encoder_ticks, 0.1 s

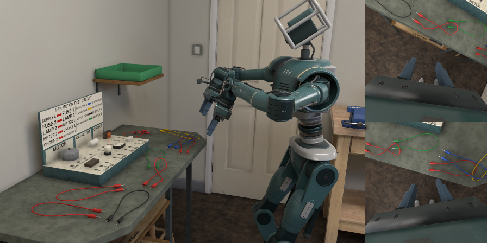R joints 75 50 -73 123 63 -89 62, 458 -170 228, 42 5 -91, 13 -99 1, 50. L joints 86 51 -85 123 66 -82 65, 459 169 234, 43 -6 -90, -14 -99 0, 50. Torso joints 462. Base. Camera 634 1700 701, -4 -96 -27, -100 4 1
2901,2619,1220,3450,2763,1040,2750,50,3028,2632,1085,3452,2803,1111,2785,50,462,0,0,2048

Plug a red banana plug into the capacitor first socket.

2900,2620,1220,3450,2763,1042,2749,50,3028,2631,1085,3451,2803,1111,2785,50,462,4,-10,2046
